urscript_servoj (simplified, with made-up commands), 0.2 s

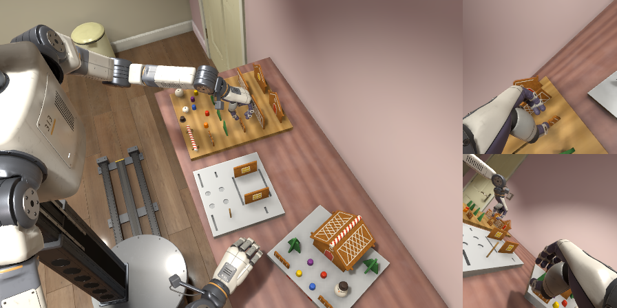R joints -3 51 -26 95 -27 25 67, 489 -228 111, 46 49 -74, 52 53 67, 30, tips 15 24 124, 21 69 126, 4 69 125, -12 70 122, -27 72 109. L joints 18 36 -27 96 20 -64 34, 576 281 93, 1 0 -100, -100 -8 -1, 22, tips 15 -28 124, 23 -65 125, 6 -65 125, -10 -40 66, -22 -39 59. Torso joints 890. Base. Camera 463 -589 1070, 4 59 -81, 98 -16 -7
right: servoj([-0.0576, 0.8884, -0.4605, 1.6564, -0.4735, 0.4379, 1.1611])
right: rq_move(175)
right: set_thumb([0.015, 0.024, 0.124])
right: set_index([0.021, 0.069, 0.126])
right: set_middle([0.004, 0.069, 0.125])
right: set_ring([-0.012, 0.070, 0.122])
right: set_little([-0.027, 0.072, 0.109])
left: servoj([0.3211, 0.6218, -0.4769, 1.6742, 0.3488, -1.1178, 0.5900])
left: rq_move(197)
left: set_thumb([0.015, -0.028, 0.124])
left: set_index([0.023, -0.065, 0.125])
left: set_middle([0.006, -0.065, 0.125])
left: set_ring([-0.010, -0.040, 0.066])
left: set_little([-0.022, -0.039, 0.059])
set_torso([0.890])
set_base([0.000, 0.000, 0.0000])

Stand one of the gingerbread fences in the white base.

right: servoj([-0.0580, 0.8884, -0.4598, 1.6557, -0.4731, 0.4391, 1.1607])
right: set_thumb([0.015, 0.024, 0.125])
left: servoj([0.3107, 0.6099, -0.4738, 1.6232, 0.3281, -1.0826, 0.6011])
left: set_thumb([0.015, -0.027, 0.124])
left: set_index([0.023, -0.066, 0.125])
left: set_little([-0.021, -0.039, 0.059])
